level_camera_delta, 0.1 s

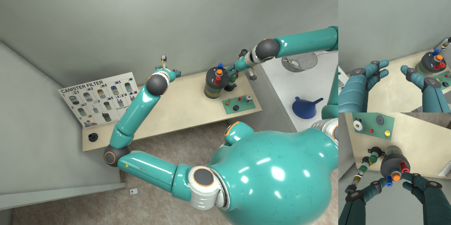R 259 693 489, -21 93 30, -89 -6 -46, 33, tips 0 -25 145, 12 24 146, -12 25 147. L -50 620 459, 12 67 73, 99 0 -17, 25, tips 0 22 145, 12 -20 146, -12 -20 147. Base. Camera 988, -8 93 37, 100 8 0

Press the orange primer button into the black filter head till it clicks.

R516497476512491503501t500500500i500500500m500500500 L500501500500500500501t500499500i500500500m500500500 B500500500
